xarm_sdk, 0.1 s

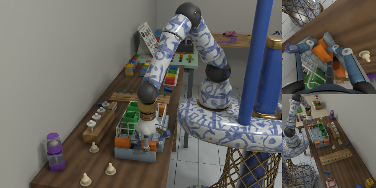R 308 334 63, 0 -10 -99, 85 53 -5, 43, tips 0 -43 146, 2 2 143, -35 24 146. Base. Camera 121 1182 686, 23 -88 -41, -97 -24 -1
arm.set_servo_cartesian([308.4, 334.4, 63.3, -177.0, 5.2, 122.4])
arm.set_gripper_position(256)
arm.move_thumb(0.0, -42.7, 145.9)
arm.move_index(2.5, 2.2, 143.1)
arm.move_middle(-35.0, 23.7, 145.9)
base.move(0.0, 0.0, 0.0)

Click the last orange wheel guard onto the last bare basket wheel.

arm.set_servo_cartesian([308.6, 335.1, 63.5, -175.6, 7.8, 122.6])
arm.set_gripper_position(304)
arm.move_thumb(0.0, -48.2, 145.9)
arm.move_index(9.9, 6.3, 143.0)
arm.move_middle(-40.5, 25.7, 145.9)
